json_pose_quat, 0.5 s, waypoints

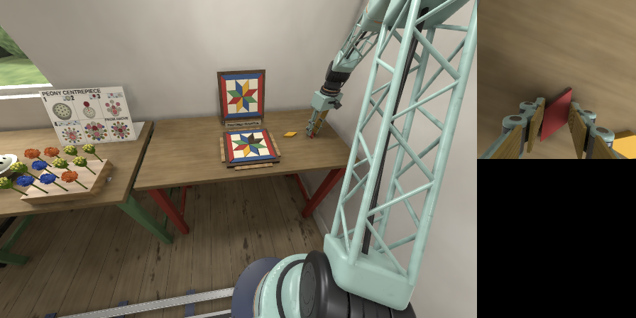R 776 -361 38, 0 0 -100, -24 97 0, 39. Base. Camera 58 199 653, 66 -9 -74, -13 -99 0
{"arm": {"position": [0.776, -0.361, 0.038], "rotation": [0.001, 0.121, -0.993, 0.002], "gripper": 0.039}, "base": [0.000, 0.000, 0.000]}

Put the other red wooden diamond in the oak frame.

{"arm": {"position": [0.777, -0.361, 0.038], "gripper": 0.028}}
